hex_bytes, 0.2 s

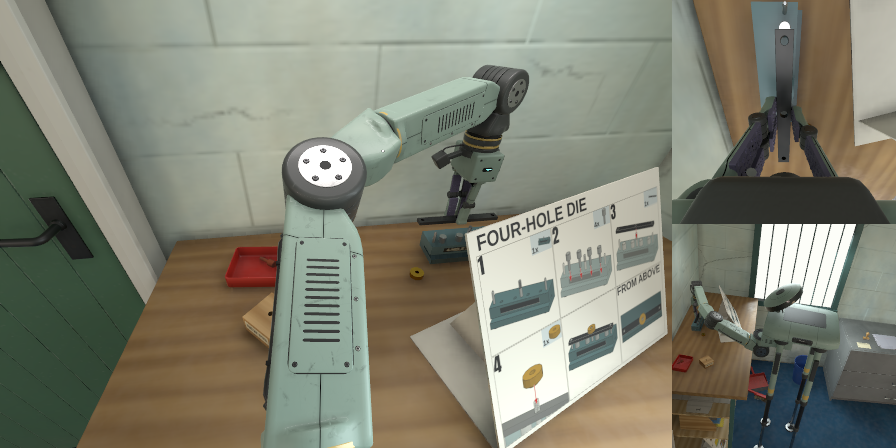R 266 350 522, -1 100 -1, 13 -1 -99, 18. Base. Camera 1352, 0 59 81, 100 0 0

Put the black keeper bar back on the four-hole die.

94A80A84D800800800FFF800800800
